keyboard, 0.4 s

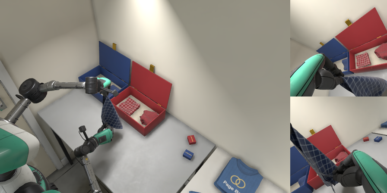R -222 998 729, -10 43 90, 99 -4 13, 0, tips 15 40 125, 22 48 125, 4 47 126, -12 47 122, -28 49 109. L -213 834 809, -13 98 16, -31 11 -95, 0, tips 15 -42 125, 21 -52 126, 4 -50 125, -13 -47 122, -27 -49 110. Base. Camera 1205, -1 73 69, 100 1 0

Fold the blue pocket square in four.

R> d10 r12 s21 k5 q4 l3 L> a10 f3 s10 k1 e3 l3
